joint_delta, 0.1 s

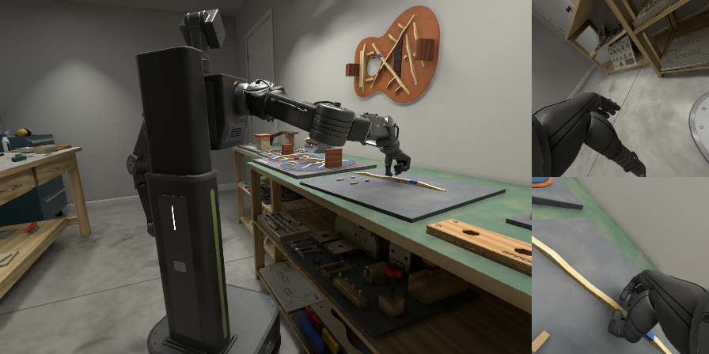R joints 115 129 -119 107 57 -52 26, 269 -627 809, 0 0 -100, 79 -61 0, 9, tips 14 24 90, 15 55 91, 6 37 62, -9 34 55, -18 33 50. L joints 8 43 -112 78 135 69 -31, 128 288 436, 6 5 -100, -98 -21 -7, 81, tips 13 10 103, 18 -89 104, 3 -90 105, -11 -90 102, -24 -88 86. Torso joints 639. Base. Camera -765 -580 1035, 89 39 -22, 39 -92 -5

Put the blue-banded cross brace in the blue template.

R504499480492491516505499t500500500i500500500m500500500l500500500
